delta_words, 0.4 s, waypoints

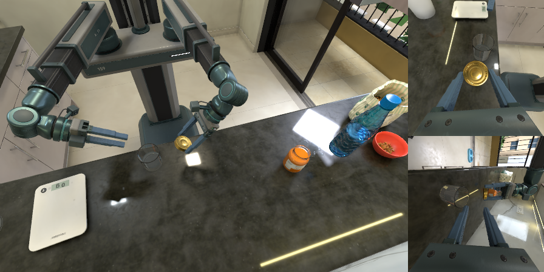R -265 521 339, 86 51 9, 50 -86 6, 36. L -72 576 367, -64 74 -22, -40 -8 91, 59. Camera 704, -1 83 56, 100 1 0

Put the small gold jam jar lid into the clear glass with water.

R right 8 down 3 away 1 tipleft 1 L left 83 up 18 near 10 tipnear 5 cw 14 tipleft 5 close 10
